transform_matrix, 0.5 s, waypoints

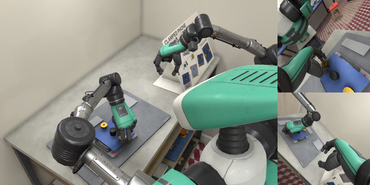R 468 -160 251, 1 0 -100, 84 54 1, 34, tips 15 22 124, 24 71 125, 6 72 125, -10 41 66, -21 39 60. L 458 81 63, 1 1 -100, 98 -18 1, 30, tips 16 -25 125, 24 -69 125, 6 -70 125, -10 -42 56, -22 -42 51. Base. Camera -58 425 795, 59 -49 -64, -65 -76 -1
right matrix: -0.538 0.843 0.008 0.468 0.843 0.538 0.003 -0.160 -0.002 0.008 -1.000 0.251; gripper: 0.034; thumb: 0.015 0.022 0.124; index: 0.024 0.071 0.125; middle: 0.006 0.072 0.125; ring: -0.010 0.041 0.066; little: -0.021 0.039 0.060
left matrix: 0.179 0.984 0.006 0.458 0.984 -0.179 0.007 0.081 0.008 0.005 -1.000 0.063; gripper: 0.030; thumb: 0.016 -0.025 0.125; index: 0.024 -0.069 0.125; middle: 0.006 -0.070 0.125; ring: -0.010 -0.042 0.056; little: -0.022 -0.042 0.051
base: 0.000 0.000 0.000

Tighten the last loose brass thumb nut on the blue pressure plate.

right matrix: -0.538 0.843 0.007 0.468 0.843 0.538 0.002 -0.160 -0.002 0.007 -1.000 0.251
left matrix: -0.814 0.580 -0.002 0.457 0.580 0.814 0.005 0.082 0.005 0.003 -1.000 0.063; gripper: 0.032; thumb: 0.015 -0.023 0.125; ring: -0.010 -0.041 0.064; little: -0.021 -0.038 0.057
